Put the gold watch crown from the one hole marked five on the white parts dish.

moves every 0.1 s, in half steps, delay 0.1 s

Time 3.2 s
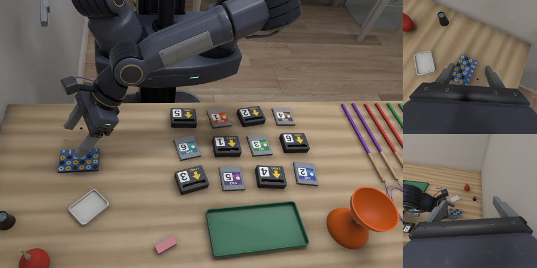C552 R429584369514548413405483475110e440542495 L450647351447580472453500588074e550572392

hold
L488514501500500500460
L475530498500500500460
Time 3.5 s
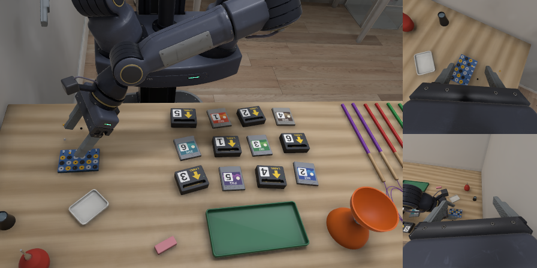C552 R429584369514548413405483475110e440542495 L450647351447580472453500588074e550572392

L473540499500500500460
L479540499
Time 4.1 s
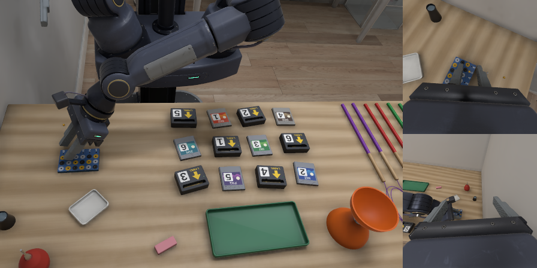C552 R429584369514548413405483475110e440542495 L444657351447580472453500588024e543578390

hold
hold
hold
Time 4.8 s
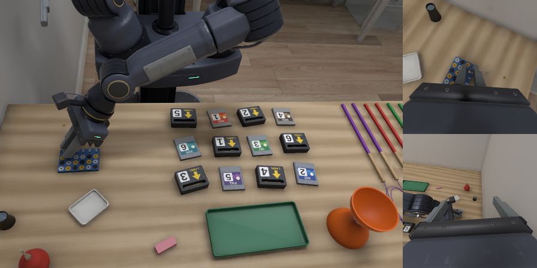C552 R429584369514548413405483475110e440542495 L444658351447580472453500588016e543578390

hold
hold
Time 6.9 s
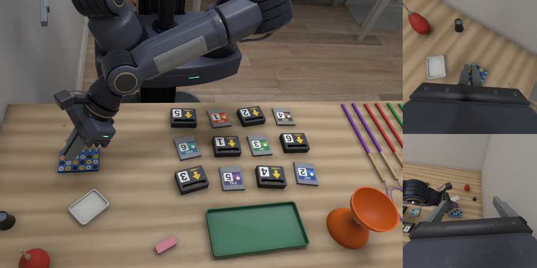C552 R429584369514548413405483475110e440542495 L451646338451579464441500580005e547574391

L546526424499472502500
L540540432499474502500
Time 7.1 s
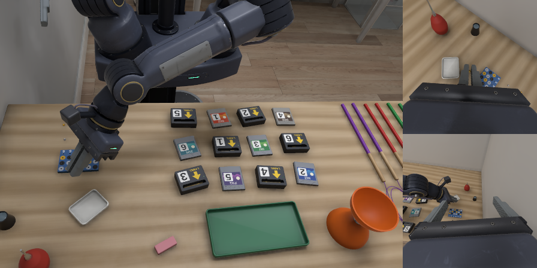C552 R429584369514548413405483475110e440542495 L458647326456579457430500572005e547577390

L529548453498484501500
L517546477
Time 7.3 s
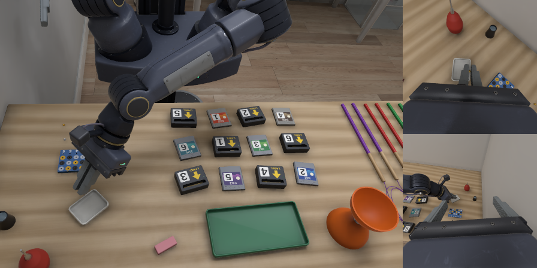C552 R429584369514548413405483475110e440542495 L462652319460579454424500565005e546581389

L506534492500498500500
L502518499
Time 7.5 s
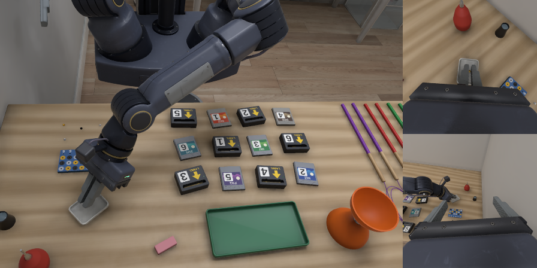C552 R429584369514548413405483475110e440542495 L463657318460579453424500565005e545582388

L501506502
hold
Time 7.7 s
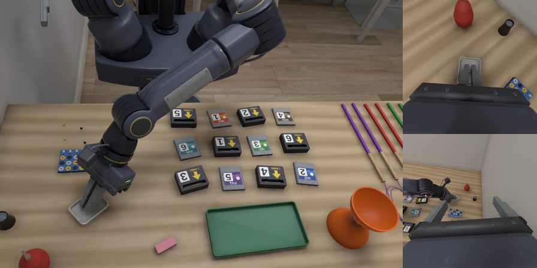C552 R429584369514548413405483475110e440542495 L463659317460579453423500564005e545584388

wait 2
L501500502500500500510
hold
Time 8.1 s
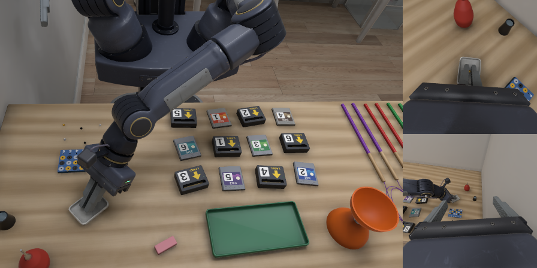C552 R429584369514548413405483475110e440542495 L463659317460579453423500564005e545584388

hold
hold
hold
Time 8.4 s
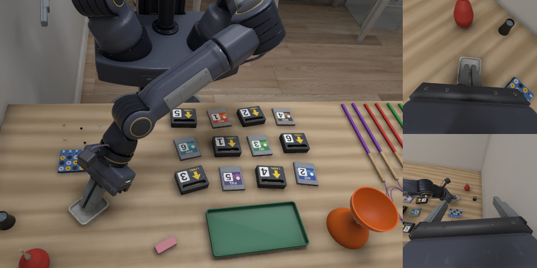C552 R429584369514548413405483475110e440542495 L463659317460579453423500564009e545584388

hold
L501492502
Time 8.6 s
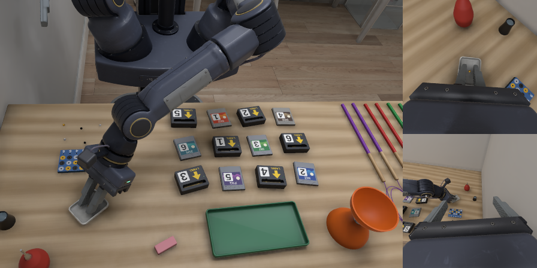C552 R429584369514548413405483475110e440542495 L463659317460579453423500564015e545584387

L503476503
L503454505498500501535
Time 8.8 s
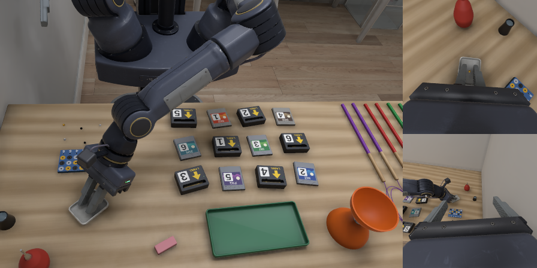C552 R429584369514548413405483475110e440542495 L463658317460579453423500564015e545584388

L511430512
L518414522500500500540
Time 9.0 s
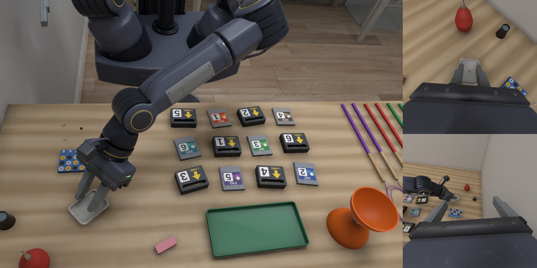C552 R429584369514548413405483475110e440542495 L463653318460578452423500564037e546581388

L525408533500500500536e533436531
L531418537
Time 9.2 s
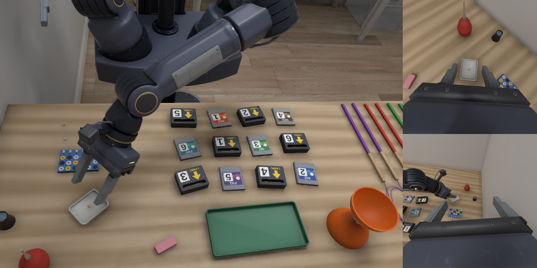C552 R429584369514548413405483475110e440542495 L466640322460578452423500564073e551571393

L527438532
L521460525502500499500
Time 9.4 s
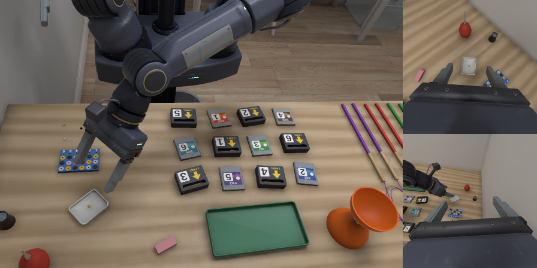C552 R429584369514548413405483475110e440542495 L470633325460578452423500564080e555566396

L510478516
hold
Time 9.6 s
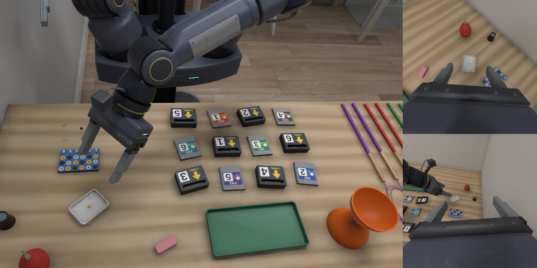C552 R429584369514548413405483475110e440542495 L471631327460579452423500564080e556565397

hold
hold
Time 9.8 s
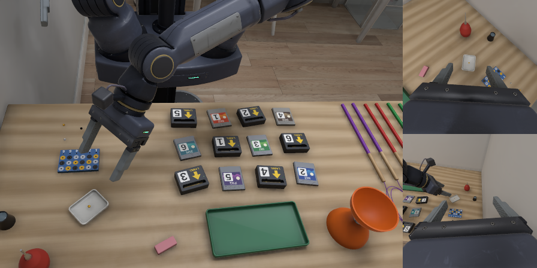C552 R429584369514548413405483475110e440542495 L471630327461579453423500564080e557564397

hold
hold
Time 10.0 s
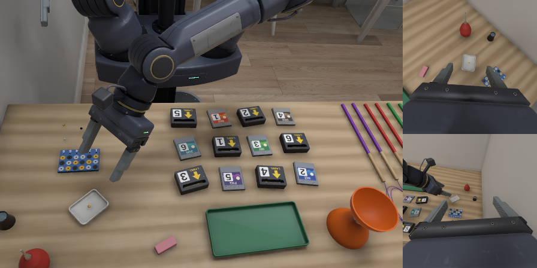C552 R429584369514548413405483475110e440542495 L471631327461579453423500564080e556564397

hold
hold
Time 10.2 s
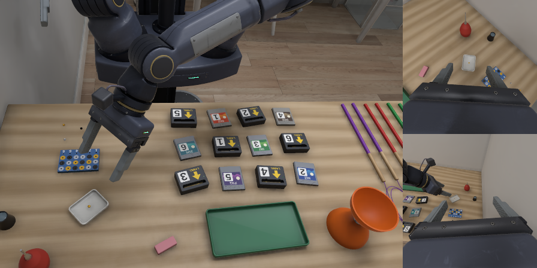C552 R429584369514548413405483475110e440542495 L471631327461579453423500564080e556564397

hold
hold
